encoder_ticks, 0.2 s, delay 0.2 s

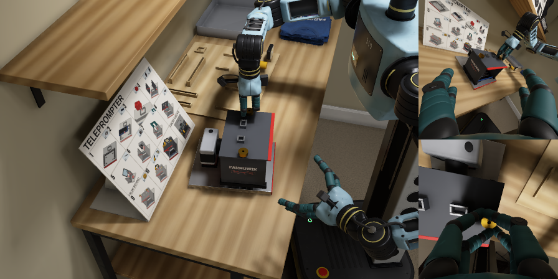R joints 70 27 -74 108 75 -102 167, 411 -51 165, 0 0 -100, 0 -100 0, 0, tips 18 -11 132, 19 -1 127, -19 12 132, -19 2 126. L joints 87 124 -120 125 -13 54 -173, 314 293 214, 48 -85 -20, -68 -51 53, 112, tips 19 66 131, 19 -66 131, -19 -66 131, -19 66 131. Torso joints 703. Base. Camera 521 958 1024, 1 -72 -69, -100 4 -5
2847,2359,1210,3275,2905,892,3946,0,18,-11,132,19,-1,127,-19,12,132,-19,2,126,3036,3456,687,3473,1901,2660,85,112,19,66,131,19,-66,131,-19,-66,131,-19,66,131,703,0,0,2048

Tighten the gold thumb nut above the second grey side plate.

2852,2362,1209,3278,2910,892,3887,48,18,-29,131,19,37,131,-19,28,131,-19,-37,131,3036,3455,687,3472,1901,2661,86,112,19,66,131,19,-66,131,-19,-66,131,-19,65,131,702,0,0,2048
